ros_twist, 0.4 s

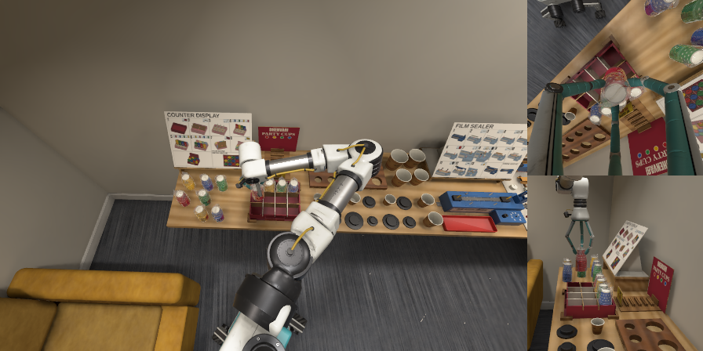R 297 -488 220, -2 -8 -100, 76 -65 4, 40, tips 0 -26 198, 24 13 199, -23 14 199. Base. Head -59 60. Camera 8 -70 1212, 26 -43 -86, -86 -52 0

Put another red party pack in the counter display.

twist: {linear: {x: -0.166, y: -0.135, z: -0.064}, angular: {x: -0.06, y: 0.02, z: 0.00}}
gripper: {position: 0.025}
thumb: {thumb_x: 0.000, thumb_y: 0.000, thumb_z: 0.000}
index: {index_x: 0.000, index_y: 0.000, index_z: 0.000}
middle: {middle_x: 0.000, middle_y: 0.000, middle_z: 0.000}
cmd_vel: {linear: {x: 0.000, y: 0.000}, angular: {z: 0.000}}
head: {pan: 0.00, tilt: 0.00}
